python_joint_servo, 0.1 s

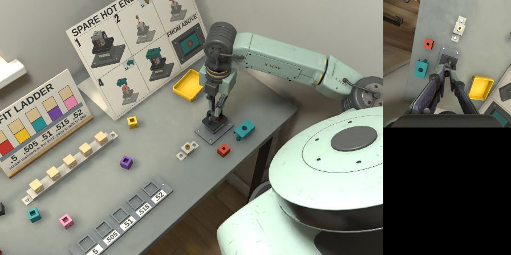R joints 79 106 -71 117 -67 99 102, 608 -117 912, 0 0 -100, 87 50 0, 11. Torso joints 562. Base. Camera 8 360 1919, 47 -31 -82, -55 -83 0
arm.servo_j([1.381, 1.852, -1.246, 2.036, -1.167, 1.721, 1.783])
arm.gripper.move(0.011)
torso.move(0.562)
base.move(0.000, 0.000, 0.000)

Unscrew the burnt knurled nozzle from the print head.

arm.servo_j([1.368, 1.818, -1.228, 2.036, -1.188, 1.755, 1.275])
arm.gripper.move(0.000)
